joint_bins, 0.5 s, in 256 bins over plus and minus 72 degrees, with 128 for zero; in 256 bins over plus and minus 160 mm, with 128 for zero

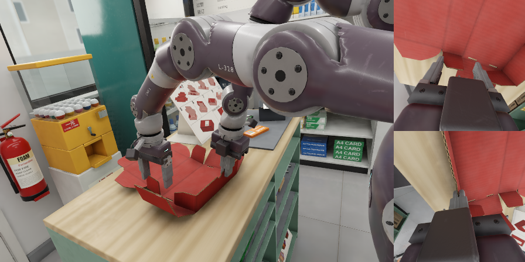R joints -22 57 -6 104 -17 14 -54, 501 -27 55, 21 1 -98, 98 5 21, 3. L joints -7 76 -8 57 -2 49 -71, 641 122 66, 12 1 -99, -98 -19 -12, 73. Torso joints 784. Base. Camera 117 446 432, 67 -65 -37, -73 -67 -14

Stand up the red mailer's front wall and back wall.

128 128 128 128 129 128 127 1 128 118 131 140 129 129 113 112 128 128 128 128
